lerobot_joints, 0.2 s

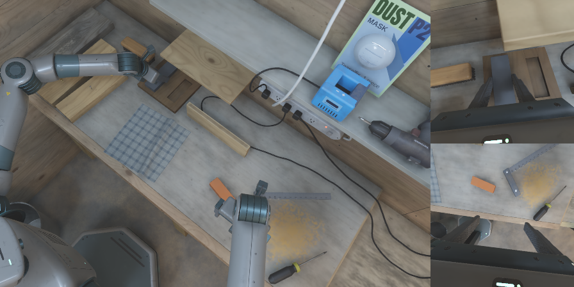R joints -16 135 27 105 133 -83 29, 495 -387 231, 0 0 -100, 0 -100 0, 128. L joints 103 34 -104 80 -103 62 -130, 842 242 41, 53 -1 -85, -1 -100 0, 55. Torso joints 619. Base. Camera 318 -373 1193, 34 19 -92, 61 -79 6
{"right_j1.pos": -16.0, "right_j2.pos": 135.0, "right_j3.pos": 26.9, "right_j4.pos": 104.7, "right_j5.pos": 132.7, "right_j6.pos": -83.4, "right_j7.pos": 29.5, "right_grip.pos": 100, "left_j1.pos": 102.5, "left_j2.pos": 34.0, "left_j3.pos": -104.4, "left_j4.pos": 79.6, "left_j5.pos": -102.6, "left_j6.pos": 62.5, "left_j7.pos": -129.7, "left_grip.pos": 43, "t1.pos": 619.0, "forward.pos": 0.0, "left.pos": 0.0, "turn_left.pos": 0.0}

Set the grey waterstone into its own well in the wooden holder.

{"right_j1.pos": -16.0, "right_j2.pos": 135.0, "right_j3.pos": 26.9, "right_j4.pos": 104.7, "right_j5.pos": 132.7, "right_j6.pos": -83.4, "right_j7.pos": 29.5, "right_grip.pos": 100, "left_j1.pos": 102.5, "left_j2.pos": 34.0, "left_j3.pos": -104.3, "left_j4.pos": 79.4, "left_j5.pos": -102.1, "left_j6.pos": 62.7, "left_j7.pos": -130.0, "left_grip.pos": 35, "t1.pos": 619.1, "forward.pos": 0.0, "left.pos": -0.1, "turn_left.pos": 0.0}
